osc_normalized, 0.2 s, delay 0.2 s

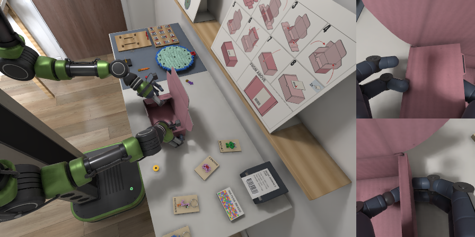R 487 -106 16, 64 -4 -77, 0 -100 5, 4, tips 0 -19 128, 12 2 128, -12 2 129. L 472 103 65, 71 0 -71, 7 -100 7, 39, tips 0 33 129, 12 -32 131, -12 -16 112. Base. Camera 346 -415 723, 20 49 -85, 95 -32 3

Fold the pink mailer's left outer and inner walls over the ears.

[0.009, 0.003, -0.005, 0.000, 0.003, 0.000, 1.00, 0.000, 0.000, 0.000, 0.000, 0.000, 0.000, 0.000, 0.000, 0.000, 0.010, 0.004, -0.006, -0.001, 0.004, 0.000, 0.17, 0.000, 0.000, 0.000, 0.000, 0.000, 0.000, 0.000, 0.034, -0.016, 0.000, 0.000, 0.000]
